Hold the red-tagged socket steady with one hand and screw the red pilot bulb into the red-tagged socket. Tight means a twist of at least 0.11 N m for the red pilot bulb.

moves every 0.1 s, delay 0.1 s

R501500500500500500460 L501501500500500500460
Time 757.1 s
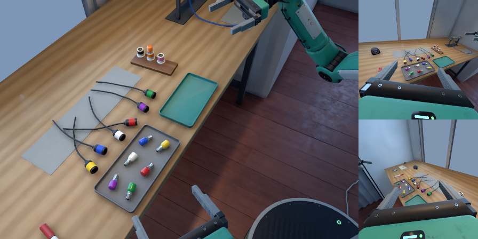C552 R528625439412518456455495589110e640681449 L491629301452529583587505549110e557669191

R495503495500500499460 L497504505499502500460
R485507489501501497460 L492508512498505500460
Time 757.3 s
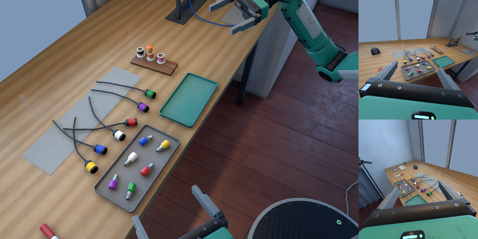C552 R528625439412518456455495589098e640681449 L491630301452529583587505548100e557669191

R474512482502502495460 L485515521497509500460
R465516476502503493477 L479521529496512500469
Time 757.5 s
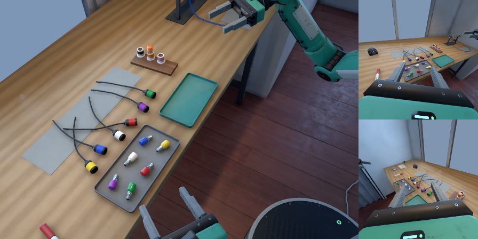C552 R523627436412521457455496589058e638680449 L489632304456531585590505544059e554668192

R460519473502504491500e465495500 L477524533495515500500
R459520473502504490500e460496496 L477525534495516500500
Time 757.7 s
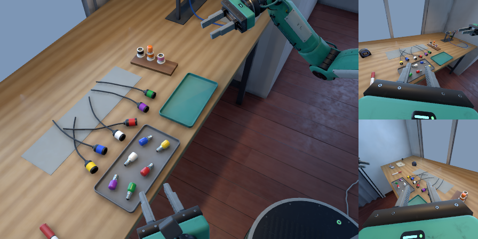C552 R515630431413527459457497590045e633679450 L484636311465533587593507535039e549669197

R460521473503504490500 L480526532495516500500
R460522472503504490500 L482527531495516500500
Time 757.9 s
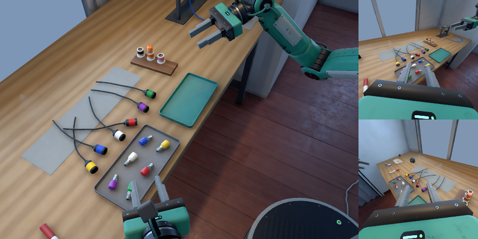C552 R506635425414534462459499591045e625678449 L479642318476537590597508523039e542670204

R460523473503505490500 L484527530494516499500e476503539
R460525474503505489500 L486527528494516499500
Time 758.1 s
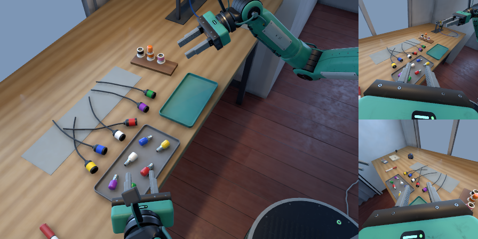C552 R498639419416541466462499593045e616677447 L475648325487540590599508511039e537670211

R461526475503505488500 L488527526495516500500
R462527475503505487500 L490527524495516500500
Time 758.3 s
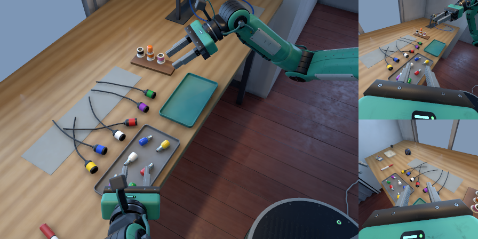C552 R489645414418549469465501594045e608676444 L472653331498544590600507499039e532671220

R463529476504505487500 L493527522494516500500
R464532477504505486500 L495528521494516500500
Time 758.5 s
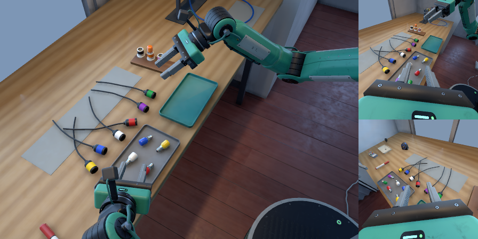C552 R481651409422557473469502595045e599674441 L470659336509547588599507486039e528670227

R466534479504506485500e461491473 L497528519494516500500
R468536480504507485500 L499527517494516500500
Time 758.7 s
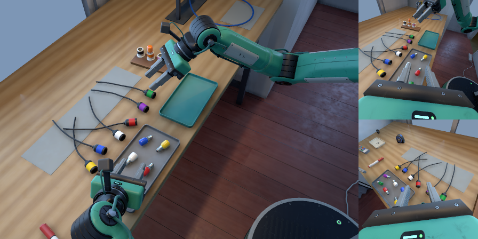C552 R473657404428565478472502596045e590672436 L469665340519551584596506474039e524669234

R472539483504507484500 L501527515494516500500
R476541487505507483500 L503528513494516500500
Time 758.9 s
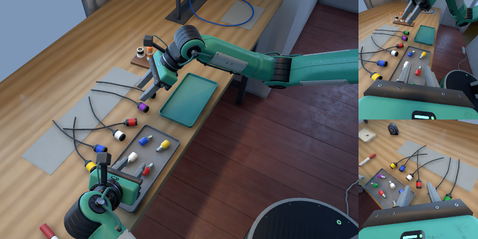C552 R466665400435574483477502597045e582670430 L468670344529554579593504462039e521667241

R482538491505506484500 L505525511495515500500
R488533494504506486500 L506522508496513501500
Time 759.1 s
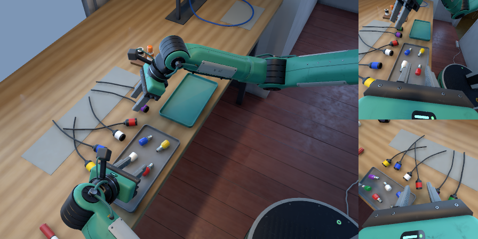C552 R461674397444582488482502598045e576667425 L469676346539557572587502451039e519665247

R494526497503505489500 L506518505496510501500
R498519498502503492500 L505512504497507500500
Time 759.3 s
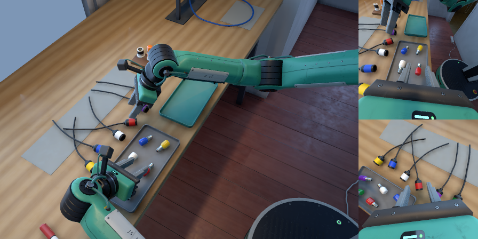C552 R459681396452587493486501599045e571665421 L470681348545559567583501444039e517663252

R499511500501502496500 L503508502498504500500
L502503501
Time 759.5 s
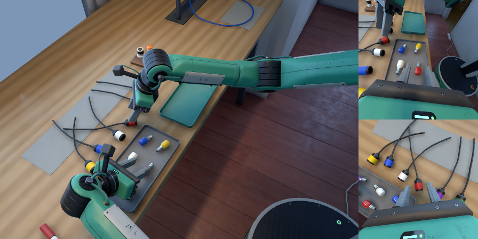C552 R458684396456590495488500599045e569663419 L471683349548560564580500440039e517662255

hold
hold
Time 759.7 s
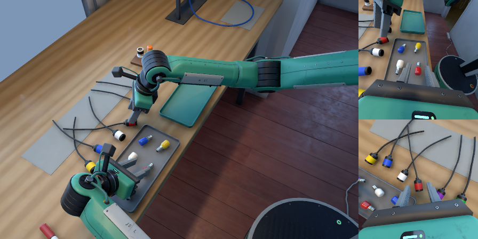C552 R458685396457590495489500599045e568663418 L471683349548561563580500439039e516662255

hold
R501501500
hold
R502502500 L501501500
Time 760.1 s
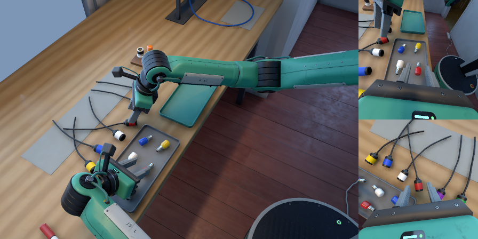C552 R458685396457590495489500599045e568663418 L471683349548561563580500440039e516662255

hold
hold
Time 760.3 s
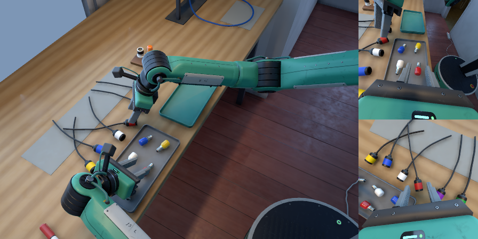C552 R458685396457590495489500599045e568663418 L471683349548561563580500440039e516662255

hold
R499507499500500500494 L504507501500502500494
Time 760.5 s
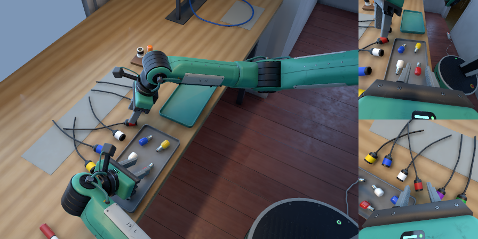C552 R458685396457590495489500599045e569663418 L471683349548561563580500440039e516662255

R497515498500499500500 L507515502500503500500
R496521498e499506491 L508521504500503500500
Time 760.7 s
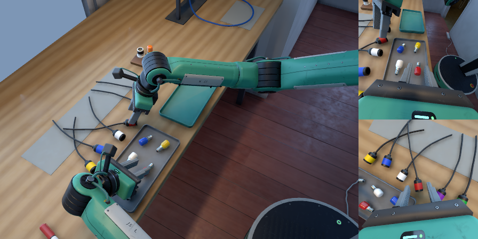C552 R458687396457590495488500599039e569664418 L472685349549561562579500438033e516662256

R497521498 L507521504
R498516499 L505516502500501500500
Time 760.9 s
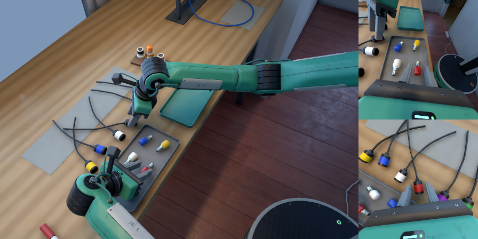C552 R457692396457590494488500599039e569665416 L473690350550561561577500437033e517663257

R499509500 L503510501
R501504500
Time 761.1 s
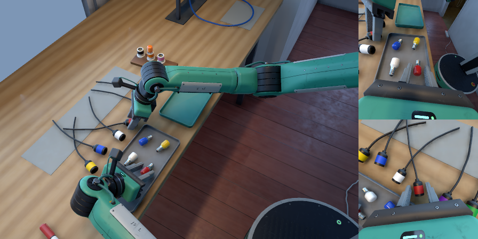C552 R456694396457590494488500599039e569666415 L474693350551561561577500436033e518665257

R501502499
hold
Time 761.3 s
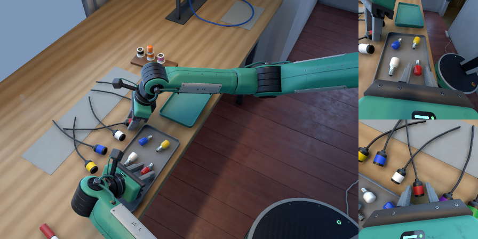C552 R456695395457590494488500599039e569666415 L474693350551561561577500436033e518665258

R501500500500500500474 L500500500500500501484
hold
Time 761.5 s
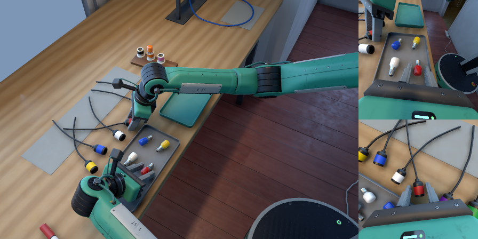C552 R456695395457590494488500599031e569666415 L474693350551561561577500436025e518665258

L501500500500500500500
hold
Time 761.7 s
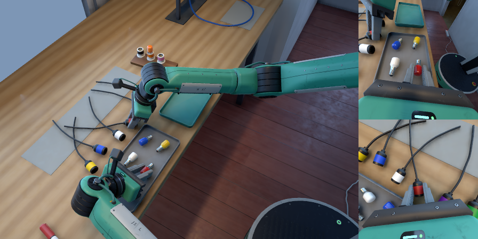C552 R456695395457590494488500599025e569666415 L474693351550561561577500436021e518665258

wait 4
R501499499
hold
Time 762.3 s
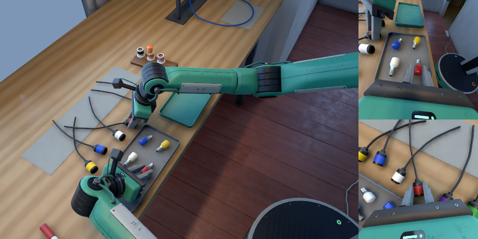C552 R456695395457590494488500599025e569666415 L474693351551561561577500436021e518665258

hold
hold
R504499502500499500500 L501492500
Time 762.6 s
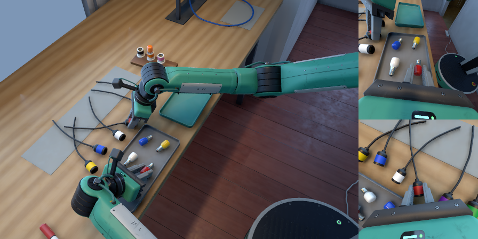C552 R456695395457590494488500599025e569666415 L474693351551561561577500436021e518665258

R508499505500497499500 L501483500
R514499508500493499500 L501475499499497499500
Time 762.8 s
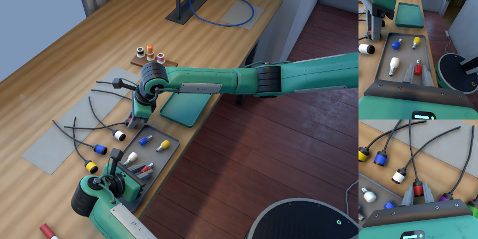C552 R457695395457590494487500599025e569666415 L474692351551561561577500436021e518665258

R519499509500491499500 L501473499498494498500e498497495
R525499509501492498500 L500473500498491497500
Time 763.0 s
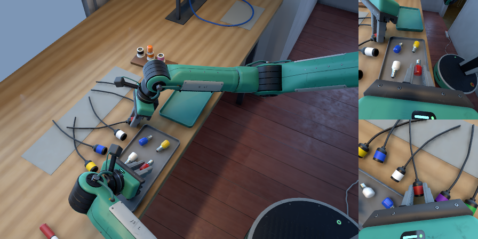C552 R459694397458590492483500598025e571667418 L474687351550561562578499438021e517663257

R527498506501494497500 L500477501498489496500
R528495503501497495500 L499478500497488496500
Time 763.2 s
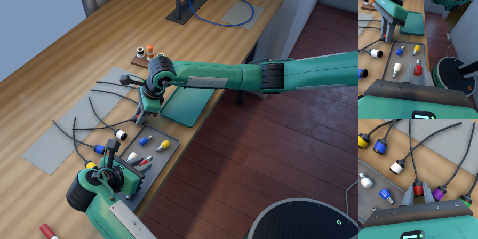C552 R465694399460591490476499597025e576669423 L474680351546561564583496444021e517663254

R528491501501500494500 L499479500497488496500
R530491499501503494500 L499478500497488496500
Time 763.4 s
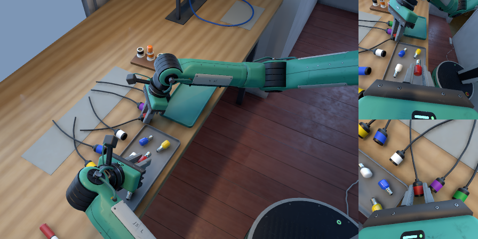C552 R470693400462592490474500597025e577669425 L473676351543561566586493450021e517663253

R532493497501505495500e511508505 L500479501497488495500
R534495497501507496500e514508509 L499479501497488496500
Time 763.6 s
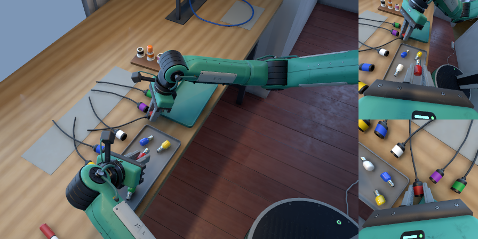C552 R476691400466594492476500597025e579670427 L473672351539562568590489458021e517662251

R536496497500508497500e516502517 L499479501497488496500
R535493498500508496500e514495520 L499479501497488496500
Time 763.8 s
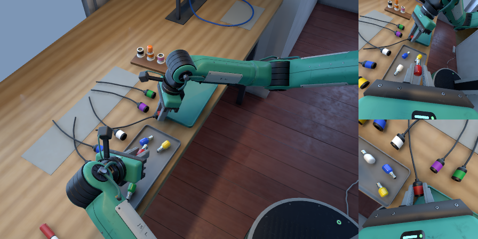C552 R483689399468595494480500598025e582672428 L473667351535562570593485467021e516661249

R530487498499509496500e508488520 L499480501497488496500
R521478498496510497500e503485518 L498482500497488496500
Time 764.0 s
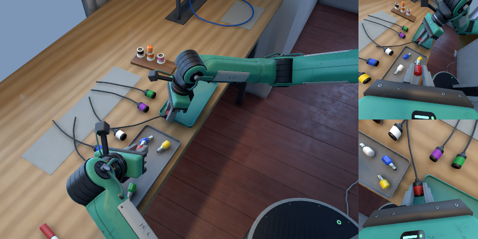C552 R490688399470595496486500599025e586671433 L472663352530563572595482476021e516660248

R514472499492511499500e501483517 L498483500497488496500
R507468498489513500500e498486510 L498482501497488496500
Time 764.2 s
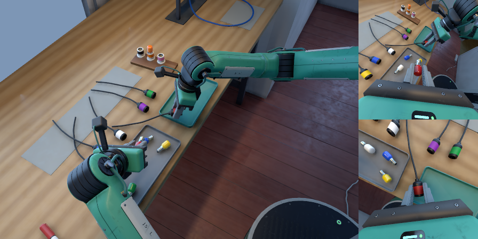C552 R495684398471596496493502600025e587668437 L472659352526564573596479485021e515659247

R502466496488514500500e493490502 L499483502497488496500
R496468494487515500500e490487502 L499484502497489496500
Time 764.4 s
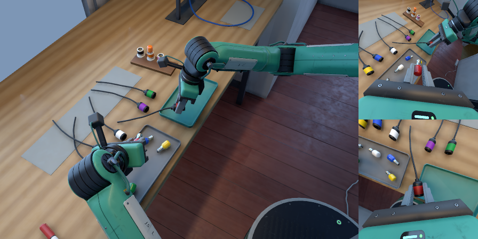C552 R496677398471595491503510599025e587665440 L471655352521565573597475494021e515657246

R491470492487515500500e489486502 L497485501497488496500
R486474491487514500500 L497485501497488496500
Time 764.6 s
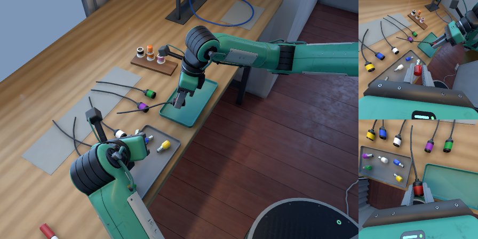C552 R496670397470594486513519597025e585663440 L471652352517566573596472503021e514656246

R482476488488514501500 L497486501497488496500
R478479486488514501500 L498487502497488496500
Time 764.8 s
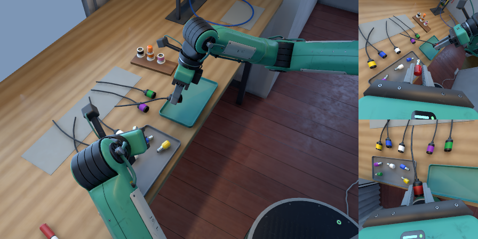C552 R493664395468593480523528593025e583661439 L470648353512567573594470512021e513654246

R475481485488514501500 L497488502497488496500
R473484485487515501500 L497488502497488496500
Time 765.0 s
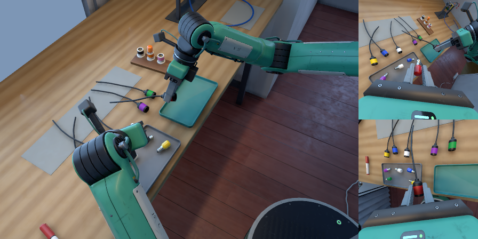C552 R488659392465590475533536587025e579660436 L469645353507568573592467522021e512652246

R472485484488515501500 L497490502497488496500
R471487483488514501500 L496491503496488496500
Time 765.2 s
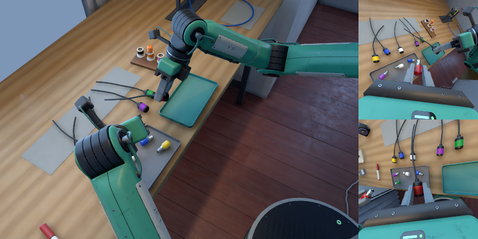C552 R482656389462588471542544579025e575659432 L468643354503570571589465530021e511650246

R470489483488514501500 L496491503496488496500
R470491484487515501500 L496493504497488496500
